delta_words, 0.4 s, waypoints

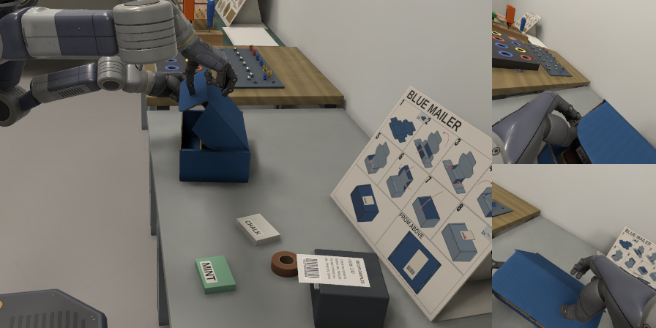R -57 454 1260, 0 98 18, 98 -3 18, 59, tips 15 10 124, 24 84 126, 6 84 125, -10 41 66, -22 39 60. L -85 532 1410, 88 42 -22, -24 0 -97, 0, tips 17 -37 124, 26 -51 126, 8 -50 124, -10 -43 56, -22 -41 51. Base. Camera 649, 3 45 89, 100 -7 0

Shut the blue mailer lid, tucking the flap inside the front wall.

R left 1 down 2 tipaway 0 close 1t499500500i500500500r500500499l500500500 L right 1 down 4 near 1 tipleft 1t497481492i496507497m498508496r500500500l501500500 B500500500
